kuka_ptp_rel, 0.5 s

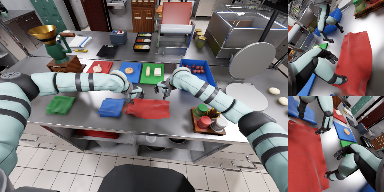R joints 57 33 -49 90 74 -78 40, 535 -43 937, -5 -1 -100, 76 65 -5, 49, tips 13 8 104, 18 70 105, 3 70 105. L joints 73 53 -79 107 75 -57 53, 483 86 939, -6 3 -100, -75 65 6, 50, tips 13 -8 104, 18 -70 105, 4 -70 105. Torso joints 299. Base. Head 6 46. Camera 111 8 1423, 64 7 -77, 10 -100 -1

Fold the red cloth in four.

R: PTP_REL {A1 1.23, A2 -2.19, A3 0.60, A4 -5.27, A5 9.13, A6 4.59, A7 -23.64}
L: PTP_REL {A1 -0.49, A2 0.17, A3 0.29, A4 1.33, A5 5.98, A6 7.11, A7 -21.41}
